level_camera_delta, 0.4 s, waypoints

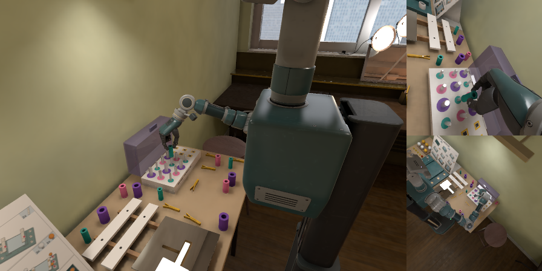R -157 541 846, 1 100 0, -90 0 -44, 8, tips 15 29 124, 15 60 126, 7 45 63, -10 43 56, -22 42 51. Base. Camera 687, 0 49 87, 100 1 0

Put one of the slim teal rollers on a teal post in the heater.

R499503499500500501492t501510498i502490496m500500500r500500500l501499500 B500500500
